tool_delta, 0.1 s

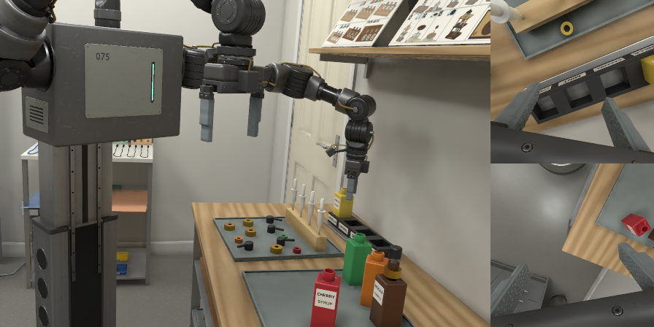R -17 135 838, 0 100 0, 68 0 74, 110. L 384 414 1478, 1 100 0, 36 -1 93, 78. Base. Camera 598, 2 22 97, 100 -7 0

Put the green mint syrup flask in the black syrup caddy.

R500500500500500500500 L484438502501500526500 B500500500
